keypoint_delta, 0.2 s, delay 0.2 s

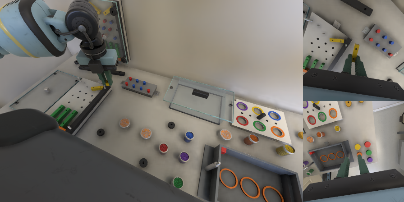R 428 247 -11, 0 100 0, 91 0 -40, 26. L -168 335 342, 0 100 1, 100 0 -2, 12. Base. Camera 429, 0 80 60, 100 0 0

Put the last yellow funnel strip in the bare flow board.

R500500500 L424502526494500509506500489 B500500500
